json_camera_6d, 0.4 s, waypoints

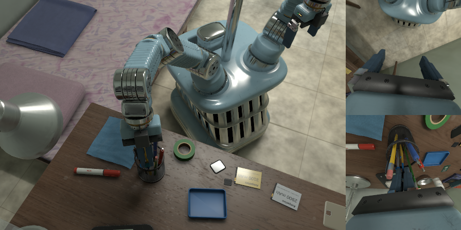R -67 117 811, 9 83 55, 99 -14 5, 9. L 399 -246 985, 0 53 85, 87 -42 26, 94. Camera 878, 0 -53 -84
{"right": {"position": [-0.067, 0.117, 0.811], "rotation": [-0.116, -0.544, 0.831, 0.989, -0.138, 0.048], "gripper": 0.009}, "left": {"position": [0.399, -0.246, 0.985], "rotation": [-0.495, -0.734, 0.465, 0.869, -0.420, 0.262], "gripper": 0.094}}

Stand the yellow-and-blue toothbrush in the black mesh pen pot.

{"right": {"position": [-0.069, 0.117, 0.810], "rotation": [-0.116, -0.543, 0.832, 0.989, -0.138, 0.048], "gripper": 0.013}, "left": {"position": [0.399, -0.246, 0.985], "rotation": [-0.495, -0.734, 0.465, 0.869, -0.420, 0.263], "gripper": 0.094}}
